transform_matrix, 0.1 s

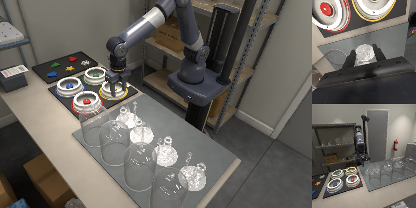R 538 -81 131, 0 -1 -100, -100 -4 0, 52. Base. Camera 1031 569 763, -58 -49 -65, -69 72 8
matrix: 0.043 -0.999 0.000 0.538 -0.999 -0.043 -0.011 -0.081 0.011 0.000 -1.000 0.131; gripper: 0.052
base: 0.000 0.000 0.000

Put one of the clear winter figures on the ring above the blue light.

matrix: 0.338 -0.941 0.006 0.552 -0.941 -0.338 -0.008 -0.053 0.010 -0.003 -1.000 0.134
